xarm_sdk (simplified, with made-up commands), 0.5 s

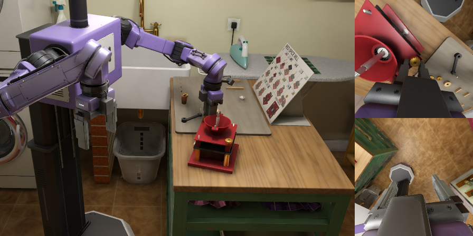R 350 -413 310, 0 0 -100, -21 -98 0, 94. L 513 135 130, 0 0 -100, -69 73 0, 27. Base. Camera 822 -1182 851, -28 83 -48, 94 34 4
right.set_servo_cartesian([349.9, -412.6, 309.9, 180.0, -0.2, -11.9])
right.set_gripper_position(850)
left.set_servo_cartesian([512.7, 135.4, 129.7, 179.9, -0.2, -136.7])
left.set_gripper_position(247)
base.move(0.0, 0.0, 0.0)

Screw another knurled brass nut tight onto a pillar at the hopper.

right.set_servo_cartesian([351.4, -413.5, 309.0, 180.0, -0.1, -11.9])
left.set_servo_cartesian([492.9, 112.4, 129.6, 180.0, -0.1, -136.6])
base.move(0.3, 0.0, -0.1)
